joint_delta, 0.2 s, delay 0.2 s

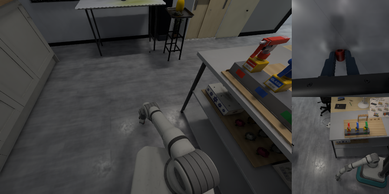R joints -26 109 45 -1 26 131, 561 246 16, 0 -1 -100, -97 25 0, 19. Torso joints 154. Base. Camera -1 158 1179, 62 7 -78, 11 -99 0

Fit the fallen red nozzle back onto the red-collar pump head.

R500490516500495500481
